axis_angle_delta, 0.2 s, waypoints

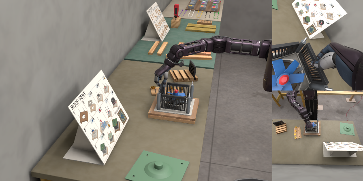R 655 58 143, -7 1 -100, 85 52 -5, 2, tips 18 31 105, 14 48 104, 3 43 103, -8 34 56, -17 33 50. Base. Camera 383 1829 951, 21 -88 -43, -97 -24 2

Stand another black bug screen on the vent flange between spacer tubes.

position: 0.0 0.1 -0.7; rotation: 0.07 0.11 0.99 0.5; gripper: 0.0; thumb: -0.3 2.4 -1.1; index: 0.2 -1.3 -0.5; middle: 0.1 -1.0 -0.6; ring: 0.0 0.0 0.0; little: 0.0 0.0 0.0
base: 0.0 0.0 0.0
